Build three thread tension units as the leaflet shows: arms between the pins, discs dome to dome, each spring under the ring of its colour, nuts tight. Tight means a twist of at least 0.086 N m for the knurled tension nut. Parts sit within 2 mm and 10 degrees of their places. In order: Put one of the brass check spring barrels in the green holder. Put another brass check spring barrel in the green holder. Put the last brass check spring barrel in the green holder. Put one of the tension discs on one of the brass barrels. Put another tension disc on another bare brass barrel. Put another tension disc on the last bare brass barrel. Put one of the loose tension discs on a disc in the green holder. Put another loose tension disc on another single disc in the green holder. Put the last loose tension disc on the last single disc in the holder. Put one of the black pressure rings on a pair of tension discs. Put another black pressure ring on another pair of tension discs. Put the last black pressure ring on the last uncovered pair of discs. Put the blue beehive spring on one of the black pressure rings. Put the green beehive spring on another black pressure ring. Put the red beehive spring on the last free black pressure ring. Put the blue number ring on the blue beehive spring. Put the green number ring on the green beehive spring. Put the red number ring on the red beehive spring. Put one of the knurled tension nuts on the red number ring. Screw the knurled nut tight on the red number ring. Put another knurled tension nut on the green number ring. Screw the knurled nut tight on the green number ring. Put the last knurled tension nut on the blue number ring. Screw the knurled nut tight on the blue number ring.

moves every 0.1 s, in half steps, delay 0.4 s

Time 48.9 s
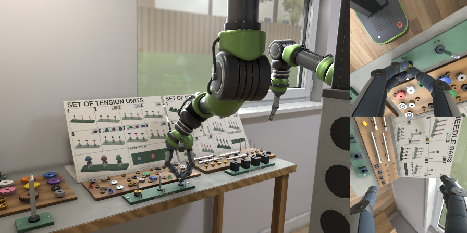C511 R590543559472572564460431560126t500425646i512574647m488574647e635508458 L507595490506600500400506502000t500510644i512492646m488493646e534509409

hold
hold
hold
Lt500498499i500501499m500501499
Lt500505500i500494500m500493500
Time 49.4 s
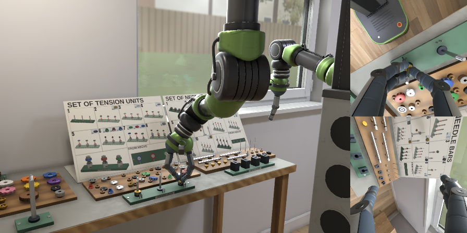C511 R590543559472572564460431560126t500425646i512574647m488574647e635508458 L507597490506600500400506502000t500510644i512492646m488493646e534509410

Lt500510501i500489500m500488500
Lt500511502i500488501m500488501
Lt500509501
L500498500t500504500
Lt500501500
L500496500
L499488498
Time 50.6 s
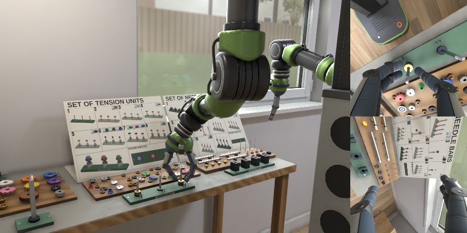C511 R590543559472572564460431560126t500425646i512574647m488574647e635508458 L507596490506600500400506502024t500521646i512480647m488480647e534509409

L482470495500428500500
L476486495500416500500
L469494495500410500500
L467496493502408501500
L462498490507408502500
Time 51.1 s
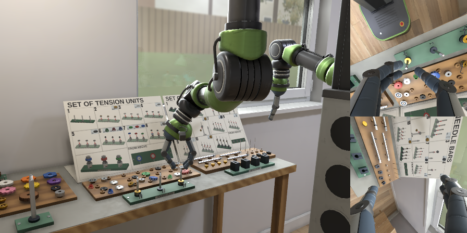C511 R590543559472572564460431560126t500425646i512574647m488574647e635508458 L505585489506600502402506481024t500521646i512480647m488480647e535509409

L457498490511408503500
L453500489515408502500
L451500489516408504500
L449502488518410503500
L447504489519410501500
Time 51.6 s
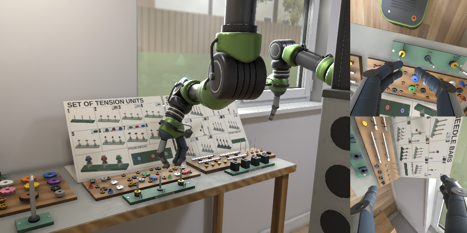C511 R590543559472572564460431560126t500425646i512574647m488574647e635508458 L498584488503600508432508427024t500521646i512480647m488480647e533510415

L447504489521410500500
L445506489520410498500
L445506489515410495500
L445508489512408492500
L447510491511408488500
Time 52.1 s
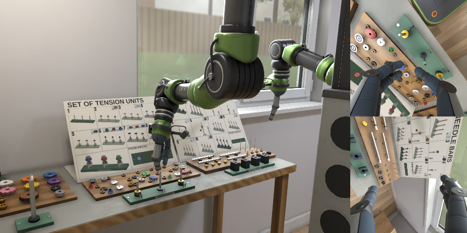C511 R590543559472572564460431560126t500425646i512574647m488574647e635508458 L486585487491597521494520402024t500521646i512480647m488480647e532510418

L451512489511408486500
L452512491511408486500
L455514490509410487500
L460516493504410484500
L467518493498414480500
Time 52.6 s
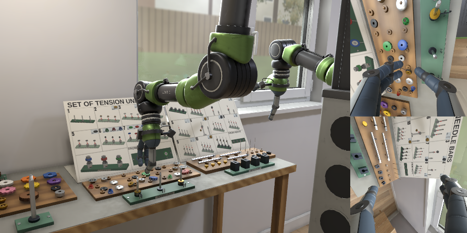C511 R590543559472572564460431560126t500425646i512574647m488574647e635508458 L476587485484596522549527417024t500521646i512480647m488480647e529509422

L470518496491426478500
L477518499485444477500
L483520499484466480500
L489520499485484484500
L495514497490494488500
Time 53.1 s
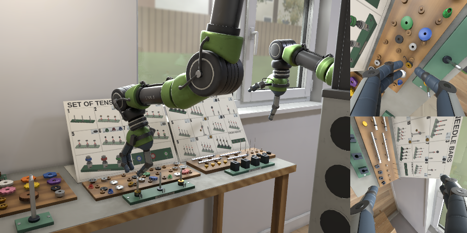C511 R590543559472572564460431560126t500425646i512574647m488574647e635508458 L468591484486598511592518464024t500521646i512480647m488480647e521508427

hold
hold
hold
hold
hold
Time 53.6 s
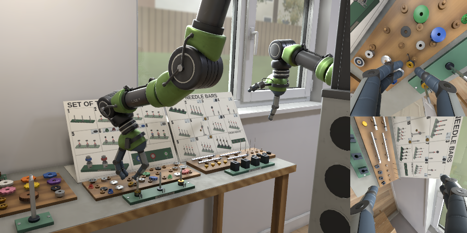C511 R590543559472572564460431560126t500425646i512574647m488574647e635508458 L466594484494600502596506473024t500521646i512480647m488480647e513506434

hold
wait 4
L499496498503488497500
L497492497506476492500
L494492495508458479500
L492492494509446468500
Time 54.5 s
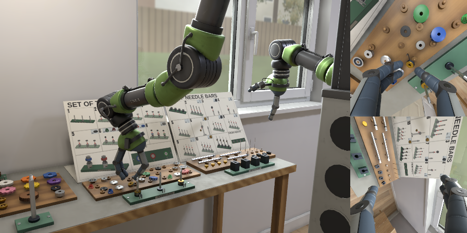C511 R590543559472572564460431560126t500425646i512574647m488574647e635508458 L466594484494600502596506473024t500521646i512480647m488480647e513505434

L489494493507438458500
L487496491505438453500
L489500491506444457500
L489502493508452464500
L494504495508464477500
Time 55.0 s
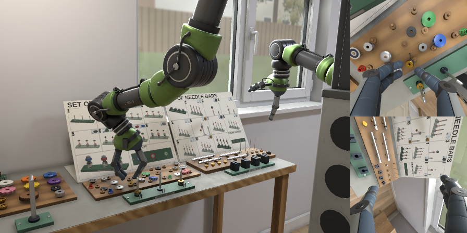C511 R590543559472572564460431560126t500425646i512574647m488574647e635508458 L465593483511599507599489505024t500521646i512480647m488480647e508504434

L499504496506476486500
L501502498504486493500
hold
hold
hold
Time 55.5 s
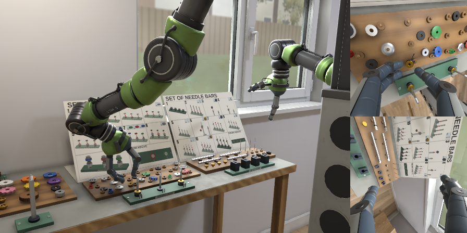C511 R590543559472572564460431560126t500425646i512574647m488574647e635508458 L464594482527595517590469530024t500521646i512480647m488480647e498501434

hold
L504502499500498500500t500495500i500506500m500506500
L504506499500494500500
L506510500499490498500t500495500
L506512500499488498500t500497499i500502499m500502499
L507512502t500497500i500502500m500502500
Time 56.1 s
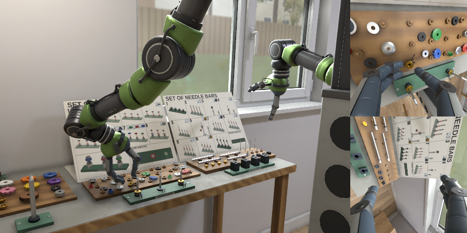C511 R590543559472572564460431560126t500425646i512574647m488574647e635508458 L463594482528594518589467532022t500520646i512481647m488481647e497501434

L507512502t500497499i500503499m500503499
L507512502t500495498i500505498m500505498
L507512502t500499500i500501500m500501500
L507510502t500501501
Li500498501m500498501
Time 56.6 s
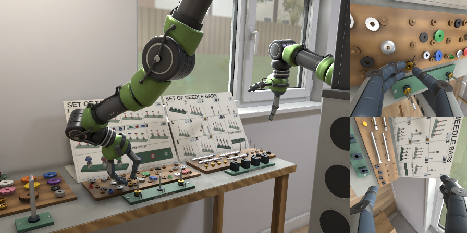C511 R590543559472572564460431560126t500425646i512574647m488574647e635508458 L464596483528594520586466538010t500514645i512487647m488487647e497501433

hold
hold
hold
hold
hold
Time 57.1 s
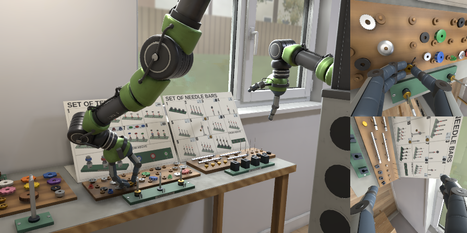C511 R590543559472572564460431560126t500425646i512574647m488574647e635508458 L465598483528594520586466538009t500514645i512488646m488488646e496500434

Lt500495500i500505500m500505500
hold
Lt500495500
Lt500495500i500505500m500505500
Lt500498499i500501499m500501499
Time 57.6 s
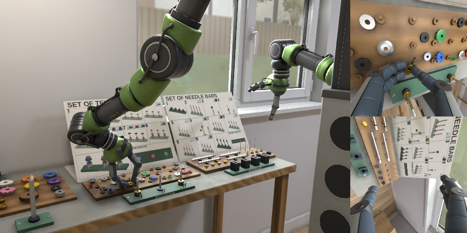C511 R590543559472572564460431560126t500425646i512574647m488574647e635508458 L465598483528594520586466538008t500513645i512488646m488488646e496500434

Lt500495497i500503498m500504498
L502500499t500494496i500505497m500506497
L501496498t500493496i500506497m500507497
L499490496t500493497
L498478494502500501500
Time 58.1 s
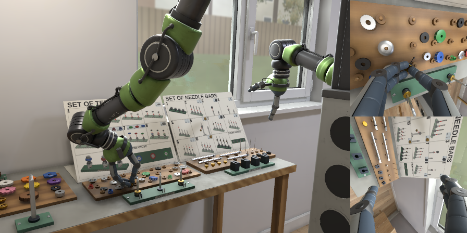C511 R590543559472572564460431560126t500425646i512574647m488574647e635508458 L465598483528594520586466538000t500508645i512492646m488491647e496500434

L496468495506502507500t500494498i500505498m500505498
L500464494511512516500t500495498i500504498m500504498
L505466494519524528500
L511470495525536543500
L515472495528546552500
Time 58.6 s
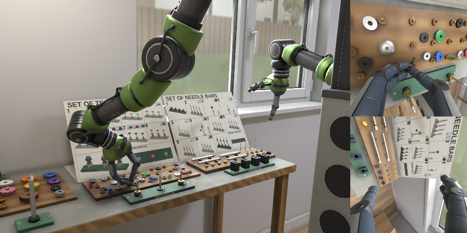C511 R590543559472572564460431560126t500425646i512574647m488574647e635508458 L465596483527594521587467537000t500508645i512492646m488492646e499502433

L520470496523558556500
L522468498513566557500
L526468496503570553500
L530470495497572553500
L532474495492574552500
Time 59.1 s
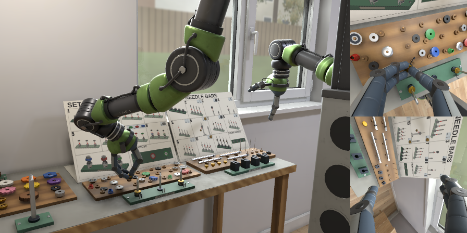C511 R590543559472572564460431560126t500425646i512574647m488574647e635508458 L466590482507595531599489511000t500508645i512492646m488491646e515507425

L536476494490574551500
L538478493487574548500
L541482492484576544500
L542484494478578540500
L542486494475578535500
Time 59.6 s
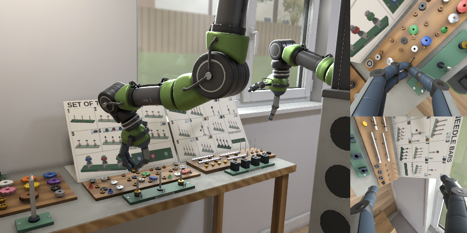C511 R590543559472572564460431560126t500425646i512574647m488574647e635508458 L471584481486594532586527457000t500508645i512492646m488491646e529509419

L540488494473580529500
L540492494474582524500
L538494493475584520500
L538496493475584514500i500505499m500505498
L536498494473584508500t500494497i500505498m500506498
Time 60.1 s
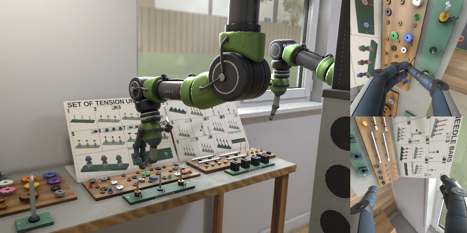C511 R590543559472572564460431560126t500425646i512574647m488574647e635508458 L479581480478594527542534416000t500508645i512492646m488491646e536510413

L532500495474586504500t500493497i500506498
L526502496474586497500
L524502495475582493500
L518504497476572488500i500505498
L513504496477556486500i500506497
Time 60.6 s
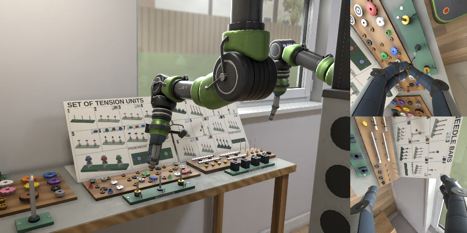C511 R590543559472572564460431560126t500425646i512574647m488574647e635508458 L486581479486597521484519403000t500508645i512492646m488491647e537509409

L510506497481536487500t500495498i500504498m500504498
L508506500484518488500
hold
hold
L501500498498500499500
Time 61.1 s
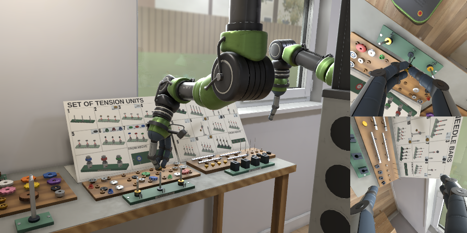C511 R590543559472572564460431560126t500425646i512574647m488574647e635508458 L490582479500599510448508415000t500508645i512492646m488491647e535509411

hold
hold
hold
hold
hold
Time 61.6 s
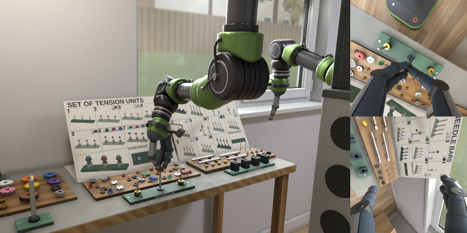C511 R590543559472572564460431560126t500425646i512574647m488574647e635508458 L490583479503600505446506416000t500508645i512492646m488491646e534510414

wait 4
L501502498
L501506496
L501510496
L501510498
L501512498
L501512498
L501514498
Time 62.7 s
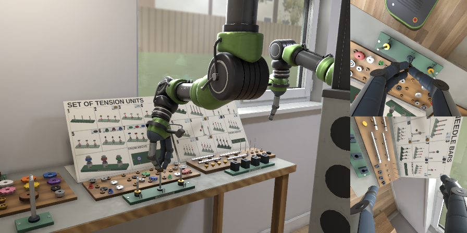C511 R590543559472572564460431560126t500425646i512574647m488574647e635508458 L490584478503600505446506416000t500508645i512492646m488491646e534510414

L501514498
L502514499
L501514498
L499514498
L499514498
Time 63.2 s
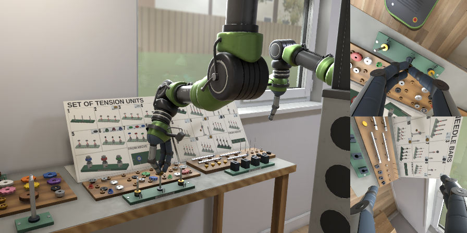C511 R590543559472572564460431560126t500425646i512574647m488574647e635508458 L490586478503600505446506416000t500508645i512492646m488491646e534510414

L500514500
L502514499t500494498i500505498m500506498
L502514499i500506498
L502514499t500493497m500507497
L502516499
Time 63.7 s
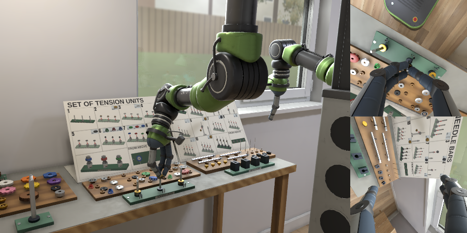C511 R590543559472572564460431560126t500425646i512574647m488574647e635508458 L490589478503600505446506416000t500508644i512491646m488491646e534510415

L502516499
L500516500
L500516500
L500516500
L502516499
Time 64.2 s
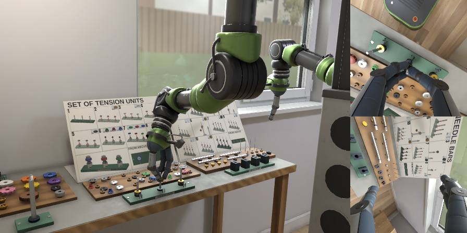C511 R590543559472572564460431560126t500425646i512574647m488574647e635508458 L490592478503600505446506416000t500508644i512491647m488491647e533510416

L502516499
L502516499
L502516499
L502512499
hold
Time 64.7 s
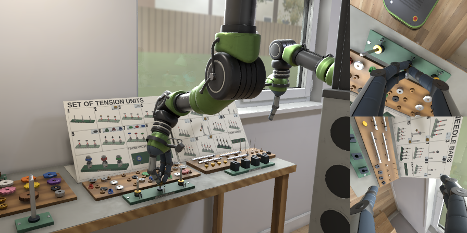C511 R590543559472572564460431560126t500425646i512574647m488574647e635508458 L490595478503600505446506416000t500508644i512492647m488491647e533510417

hold
hold
L502498499
hold
hold
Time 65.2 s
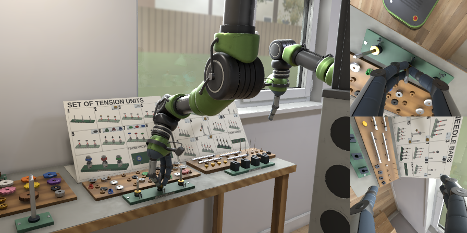C511 R590543559472572564460431560126t500425646i512574647m488574647e635508458 L490597478503600505446506416000t500508644i512492647m488491647e533510417

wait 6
Lt500495498i500504498m500505498
Lt500503500i500497499m500498499
Lt500510501i500491500m500491500
Lt500512501i500489500m500489500
Lt500511501
Lt500506500
Lt500502500
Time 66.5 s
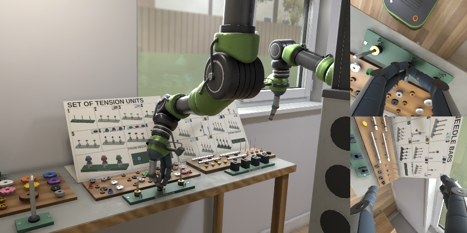C511 R590543559472572564460431560126t500425646i512574647m488574647e635508458 L490597478503600505446506416001t500509645i512491646m488491646e533510417

hold
L499494498
L499486498
L499468498
L501446498
L501432498
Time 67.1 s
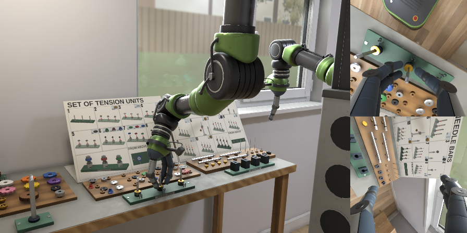C511 R590543559472572564460431560126t500425646i512574647m488574647e635508458 L490597478503600505446506416023t500521645i512481646m488480646e533510417

L501428498
L502444499
L501466498
hold
hold
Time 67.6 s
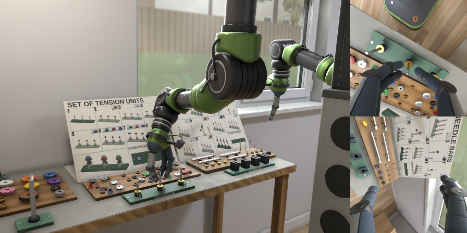C511 R590543559472572564460431560126t500425646i512574647m488574647e635508458 L490588478503600505446506416023t500521645i512481646m488480646e534510414

hold
hold
Lt500503501i500496501m500497501
Lt500517504i500482504m500483504
Lt500537504i500468504m500468504
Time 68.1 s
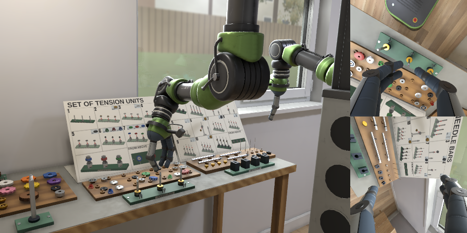C511 R590543559472572564460431560126t500425646i512574647m488574647e635508458 L490583478503600505446506416023t500521645i512481646m488480646e534510413

L500500500t500547500i500454500m500454500
Lt500537497
Lt500523495i500474495m500474495
hold
L501498498i500494498
Lt500501500i500499500m500499500
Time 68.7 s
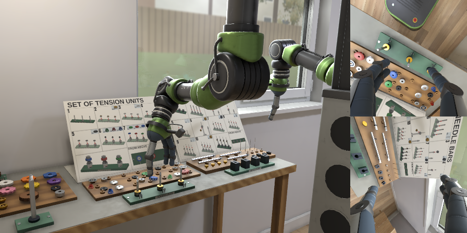C511 R590543559472572564460431560126t500425646i512574647m488574647e635508458 L490583478503600505446506416109t500565649i512438650m488439650e534510414

L493498498498508501500t500491500i500510500m500509500
L477496499496518501500t500488500i500513500m500512500
L450496500495530504500m500511500
L423500502495538506500t500490499i500511499m500510499
L401510502493542506500t500489500i500512500m500511500
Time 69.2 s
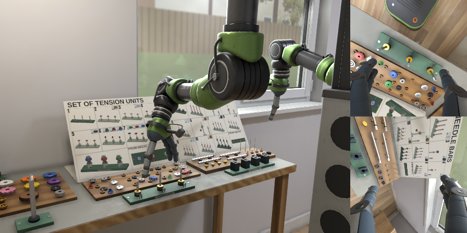C511 R590543559472572564460431560126t500425646i512574647m488574647e635508458 L490583478503600505444506417121t500570646i512432647m488432647e534510414

L390520501494542508500t500489500i500512500m500511500
L389534499494542508500t500488500i500513498m500512500
L396548500495542510500t500489498i500512493m500512496
L415558500496538507500t500489494i500513489m500512492
L439562499498528507500t500488488i500513486m500513485
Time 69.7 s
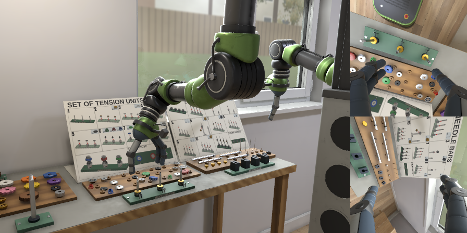C511 R590543559472572564460431560126t500425646i512574647m488574647e635508458 L473585479501600500425501434087t500553646i512450646m488449647e532510419

L463556501499518504500t500487486i500511490m500511487
L483544499t500488489i500510494m500510491
L494528500t500489494i500509498m500510497
Lt500490498i500505500m500506500
L499506498t500494499i500505500m500505500
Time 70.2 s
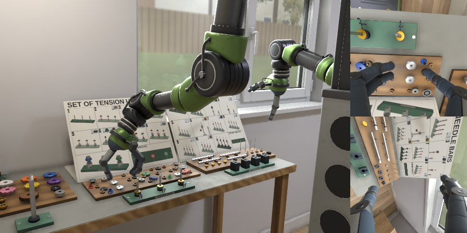C511 R590543559472572564460431560126t500425646i512574647m488574647e635508458 L459595479498600498413497451051t500537636i512469632m488467634e526509425

Lt500495500i500504500m500505500
Lt500498499i500502499m500502499
Lt500496498i500503499m500503499
Lt500499500i500501500m500501500
L502504499t500497499i500502499m500502499
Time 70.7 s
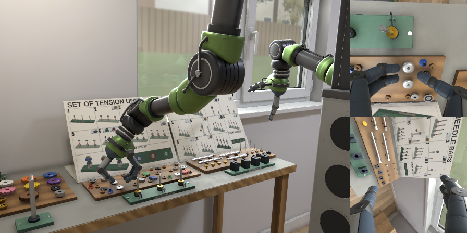C511 R590543559472572564460431560126t500425646i512574647m488574647e635508458 L458599479497600498412496452029t500524630i512478631m488477631e524509427

L502508499t500500501i500500501m500501500
L502512499
L502512499501500502500
L501514498
L503514497
L501514498
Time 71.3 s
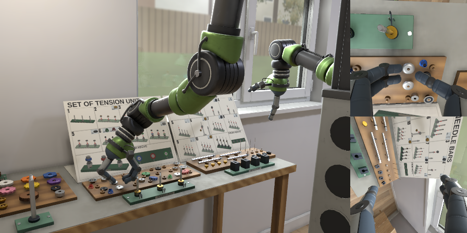C511 R590543559472572564460431560126t500425646i512574647m488574647e635508458 L458600479497600498412496452024t500521629i512480631m488480630e524508427

L502512499
hold
hold
hold
hold
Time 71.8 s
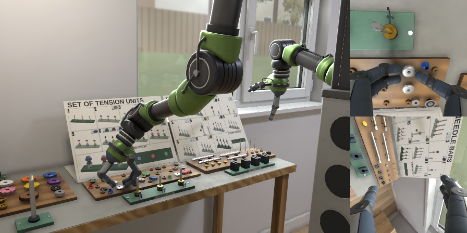C511 R590543559472572564460431560126t500425646i512574647m488574647e635508458 L458603479496600498412495452024t500521629i512480631m488480630e523508428

Lt500495500i500505499m500504500
Li500505499
Lt500495500i500505500m500504500
Lt500495500i500505500m500504500
Lt500500501i500505500m500504500
L501500498t500501500i500505500m500504500
Li500505500m500505500
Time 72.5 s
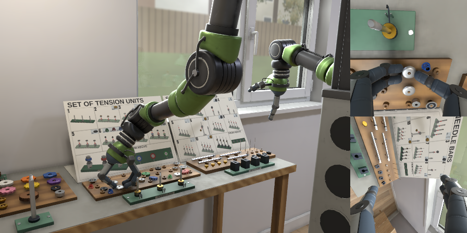C511 R590543559472572564460431560126t500425646i512574647m488574647e635508458 L458603479496600498412495452017t500517629i512483630m488483630e523508429

Li500505500m500505500
Li500505500m500505500
L499498498i500505500m500505500
L499498498i500506500m500505500
L499496498m500506499
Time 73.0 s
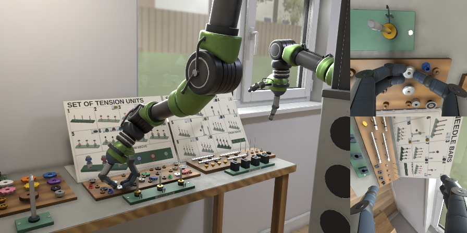C511 R590543559472572564460431560126t500425646i512574647m488574647e635508458 L458603479496600498412495452012t500517630i512489631m488488630e523508428

L498496499t500498499i500502498m500502498
L497496497t500496498i500503497m500503497
hold
hold
hold
